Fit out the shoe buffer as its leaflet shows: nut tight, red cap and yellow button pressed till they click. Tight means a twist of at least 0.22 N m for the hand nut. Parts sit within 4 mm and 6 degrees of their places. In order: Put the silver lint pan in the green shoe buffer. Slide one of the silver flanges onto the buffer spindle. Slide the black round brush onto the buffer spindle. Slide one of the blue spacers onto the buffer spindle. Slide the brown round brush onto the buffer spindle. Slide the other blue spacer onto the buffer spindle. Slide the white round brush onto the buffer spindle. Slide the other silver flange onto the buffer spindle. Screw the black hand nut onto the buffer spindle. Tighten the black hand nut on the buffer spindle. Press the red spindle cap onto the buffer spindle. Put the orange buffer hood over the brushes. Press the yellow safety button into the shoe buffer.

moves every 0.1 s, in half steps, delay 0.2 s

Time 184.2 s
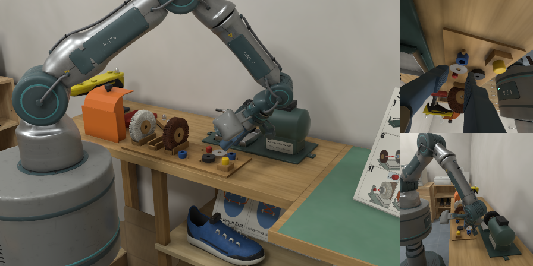C522 R513634554444576532443492418037e484518519

R502530501498500499500
R500526500
R500518500
R499510502500500500500
hold
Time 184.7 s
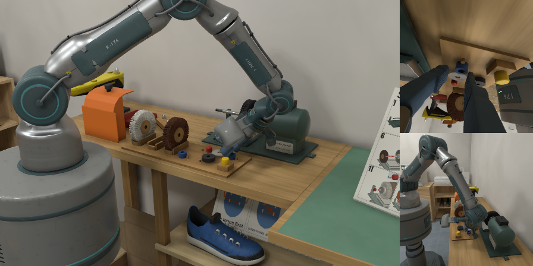C522 R514641554444577532443492418037e486523520

hold
R498496499500500500463
hold
hold
hold
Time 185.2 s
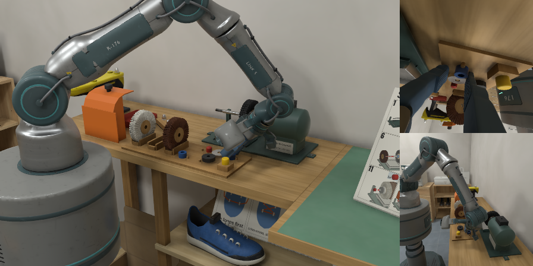C522 R514642554444576531443491418036e487523520

R497498501
hold
hold
hold
R498480499
R497464503499500497500
